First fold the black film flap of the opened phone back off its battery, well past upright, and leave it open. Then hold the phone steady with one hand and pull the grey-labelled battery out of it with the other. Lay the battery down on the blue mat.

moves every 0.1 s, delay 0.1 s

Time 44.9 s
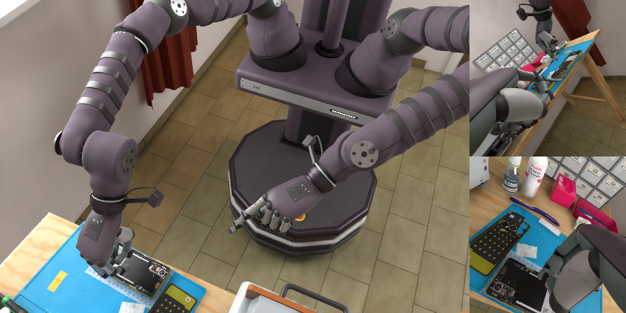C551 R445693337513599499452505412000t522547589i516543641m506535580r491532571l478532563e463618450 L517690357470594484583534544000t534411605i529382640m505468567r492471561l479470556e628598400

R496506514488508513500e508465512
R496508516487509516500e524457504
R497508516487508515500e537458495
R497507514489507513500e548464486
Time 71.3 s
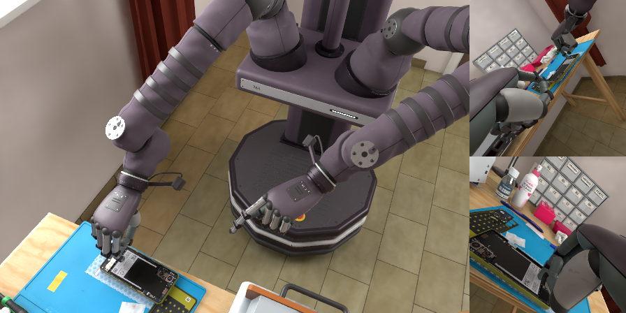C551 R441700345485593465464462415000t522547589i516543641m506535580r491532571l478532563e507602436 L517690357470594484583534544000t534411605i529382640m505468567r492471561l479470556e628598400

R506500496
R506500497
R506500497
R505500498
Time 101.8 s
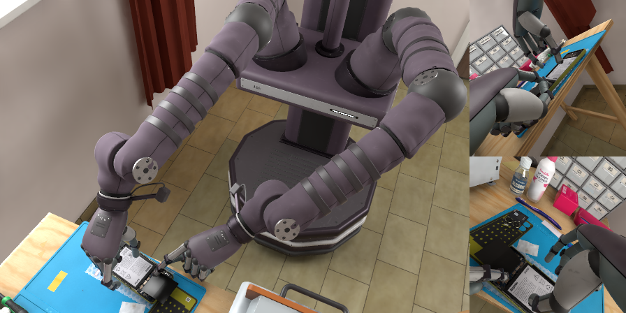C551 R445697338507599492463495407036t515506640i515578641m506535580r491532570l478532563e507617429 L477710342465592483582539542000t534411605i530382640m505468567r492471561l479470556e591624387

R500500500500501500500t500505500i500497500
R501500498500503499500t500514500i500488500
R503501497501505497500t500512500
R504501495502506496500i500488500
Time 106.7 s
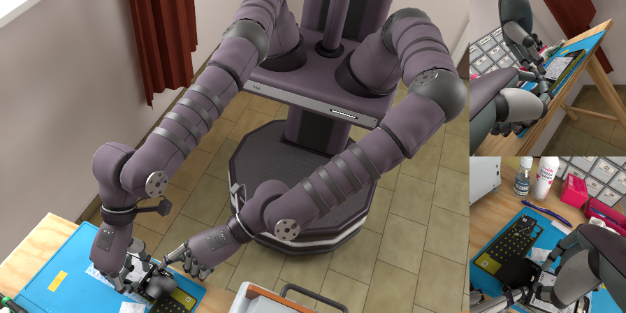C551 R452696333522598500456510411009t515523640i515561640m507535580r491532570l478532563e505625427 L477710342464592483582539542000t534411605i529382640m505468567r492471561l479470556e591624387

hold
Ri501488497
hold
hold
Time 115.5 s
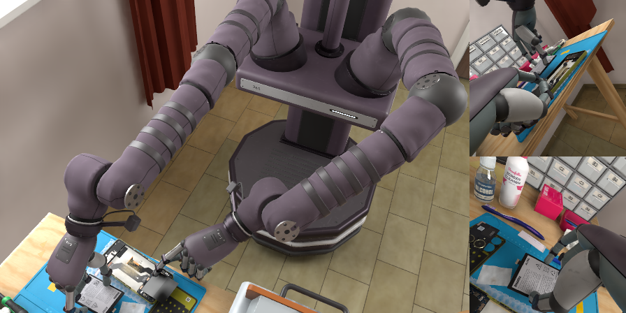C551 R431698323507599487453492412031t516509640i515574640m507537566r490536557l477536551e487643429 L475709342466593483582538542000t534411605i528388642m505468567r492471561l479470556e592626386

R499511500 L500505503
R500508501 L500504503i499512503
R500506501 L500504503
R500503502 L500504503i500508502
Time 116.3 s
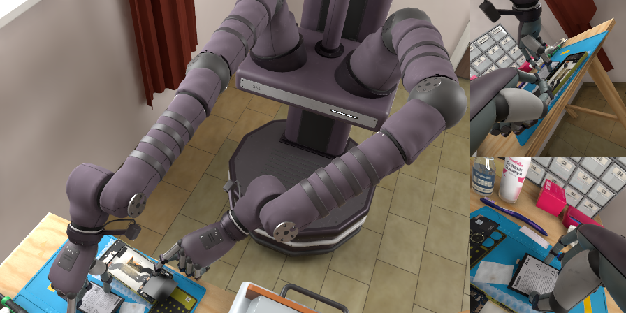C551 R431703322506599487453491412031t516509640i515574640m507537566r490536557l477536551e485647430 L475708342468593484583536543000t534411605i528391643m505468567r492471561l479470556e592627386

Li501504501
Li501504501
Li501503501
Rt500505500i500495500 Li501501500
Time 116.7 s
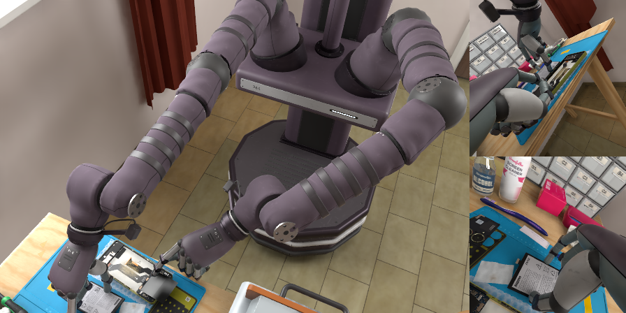C551 R431703322507599487453491412031t516509639i515574640m507537566r490536557l477536551e485647430 L475708342468593484583536543000t534411605i529389643m505468567r492471561l479470556e592627386

Rt500499500i500499500 Li501501500
Rt500498500i500502500 Li501501500
Rt500498500 Li501499500
Li500499500
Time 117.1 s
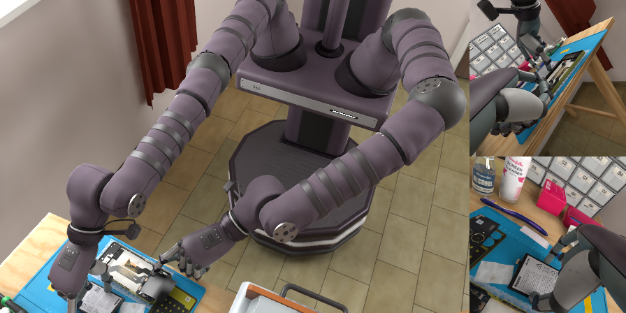C551 R431703322507599487453491412033t516508639i515576640m507537566r490536557l477536551e485647430 L475709342468594484583535543000t534411605i530386641m505468567r492471561l479470556e592628386

Li500499500
Rt500493500i500506500m500499505r500498504l501498503
Rt500492500m500499507r501497507l501497506 Li500501500
Rt500491500m500499507r501496508l501497508 Li500501500
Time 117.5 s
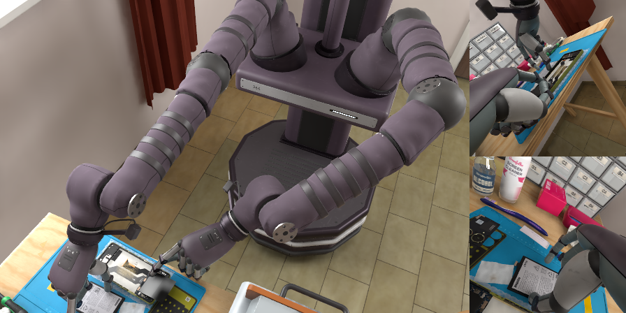C551 R431702322507599487453491412038t516505640i515579640m507536569r490535560l477535553e485647430 L475709342469594484583535543000t534411605i530383641m505468567r492471561l479470556e592628386

Rt499496500m500500507r500499507l500498506
Rm500499506r500499505l500499505 L500500502
R501498502m500499505 L500499502
R501496502r500500502 L500497502
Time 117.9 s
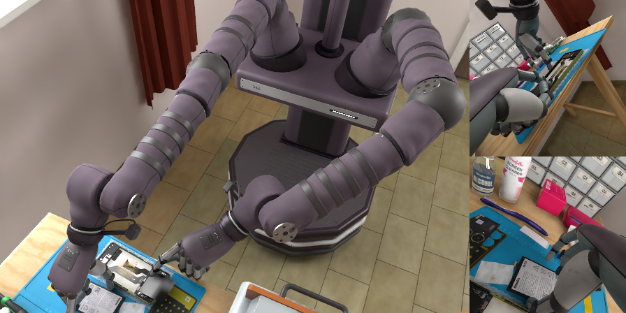C551 R431703322507599487453491412043t515501640i515582640m507535578r491532569l478532562e485647430 L475709342469594484583535543000t534411605i530382640m505468567r492471561l479470556e592628386

R501492502r500500501 L499495502
R502486503t500499500m500500501 L499491503
R503480504t500501500 L499488504i499501500
R503474507t500502500 L500486506
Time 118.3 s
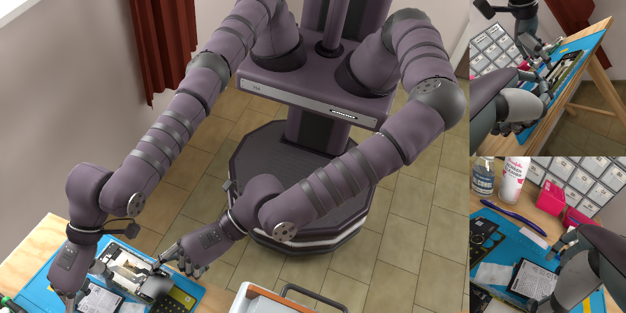C551 R431700322507599487453491412044t515499640i515582640m507535580r491532570l478532562e487644430 L475708342470594484584534543000t534411605i530383640m505468567r492471561l479470556e592627386

R504469512499500500500 L501486509i500499500
R504467518498501501500 L503486513
R506469526496501503500 L505487516
R507472534495502504500 L509486518
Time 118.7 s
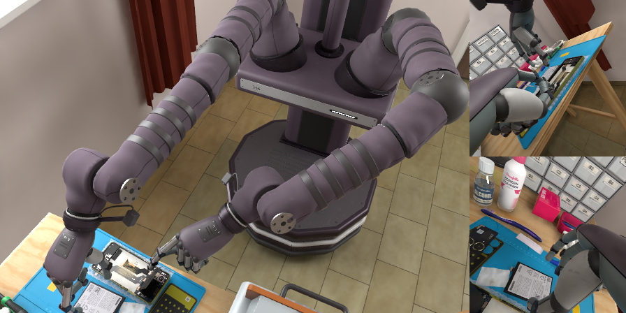C551 R432691325506599485453490413042t515501640i515582640m507535580r491532570l478532562e496628428 L475703345470594484584534543000t534411605i529383640m505468567r492471561l479470556e592621388

R509475544493502505500 L514486521
R509476552492503506500 L519484522e510468511
R510477558490503507500 L527481522e522472509
R511479559491504508500 L533479520e531476507
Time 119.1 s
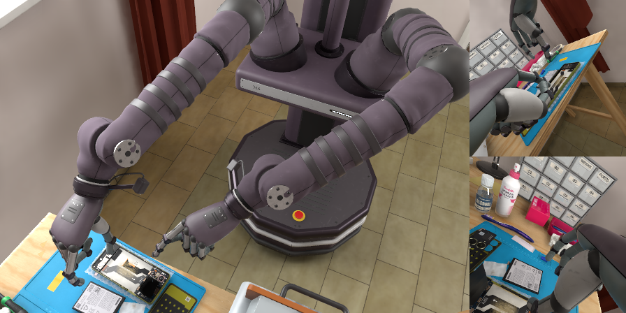C551 R433682338500597476451479415042t515501640i515582640m507535580r491532570l478532562e505603436 L479699351470594484584534543000t534411605i530383640m505468567r492471561l479470556e595610391

R510483553492503507500 L534480515
R509487544494502505500e475450549 L531482512
R506489537496501504500e472464545 L527485508
R507490533496501504500e484473535 L526485508
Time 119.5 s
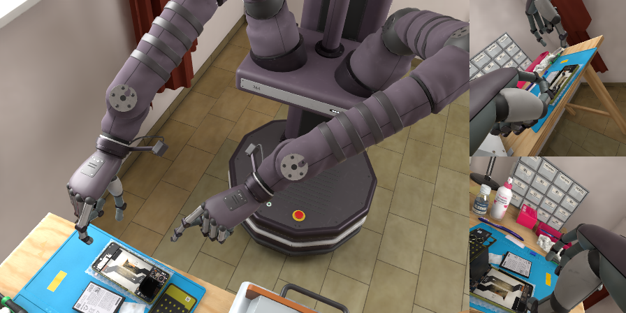C551 R436677353492594467450467420042t515501640i515582640m507535580r491532570l478532562e499583453 L489692355470594484583534543000t534411605i530383640m505468567r492471561l479470556e605603394

R508489536495501504500e507478524 L530483507
R508486540493502505500e528480515 L535479508
R507483542492502506500e539484509 L536479508e510459530
R505482538492502505500e535487508 L533481508e493451540
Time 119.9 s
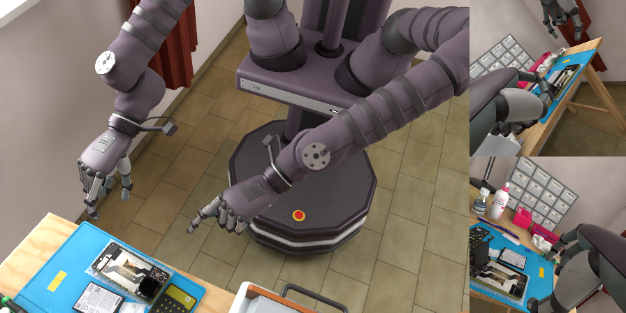C551 R438673364487591462451461422042t515501640i515582640m507535580r491532570l478532562e504576460 L499687357470594484584534543000t534411605i530383640m505468567r492471561l479470556e611594400

R504485534493502505500e528490508 L528483508e485453541
R503488529494502504500e520492508 L524485506
R503491523e514493507 L521488505
R502493517497501502500e509495505 L515492504
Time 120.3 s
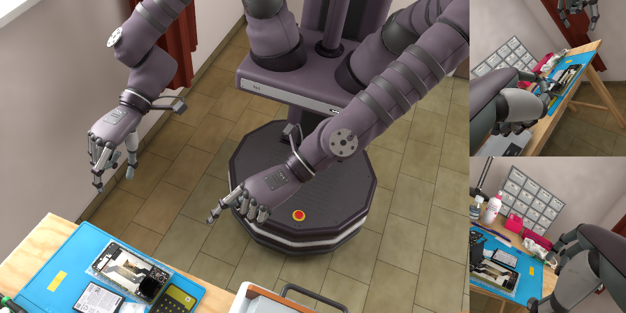C551 R439668375481587455452452427042t515501640i515582640m507535580r491532570l478532562e512573463 L508681358470594484584534543000t534411605i530383640m505468567r492471561l479470556e608581411

L509496503
hold
R501499502
hold
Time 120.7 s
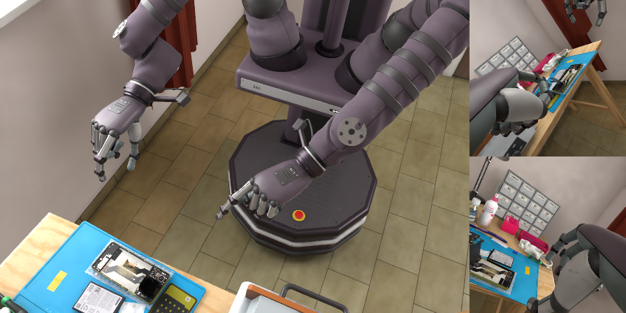C551 R439667378480586454452450428042t515501640i515582640m507535580r491532570l478532562e514572464 L511680359470594484584534543000t534411605i530383640m505468567r492471561l479470556e609579413

hold
hold
hold
hold
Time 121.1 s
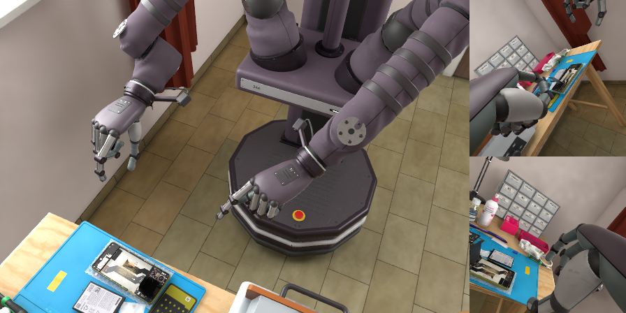C551 R439667378480586454452450428042t515501640i515582640m507535580r491532570l478532562e514572464 L511680359470594484584534543000t534411605i530383640m505468567r492471561l479470556e609579413

hold
hold
hold
hold
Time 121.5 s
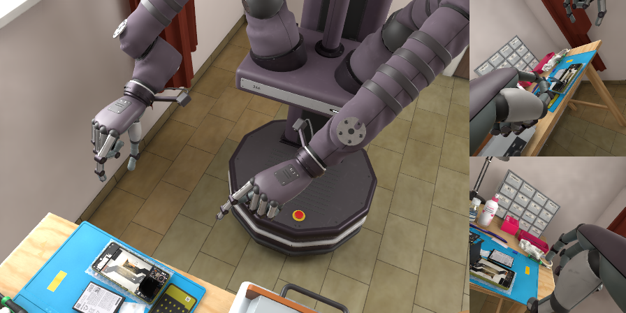C551 R439667378480586454452450428042t515501640i515582640m507535580r491532570l478532562e514572464 L511680359470594484584534543000t534411605i530383640m505468567r492471561l479470556e609579413

done
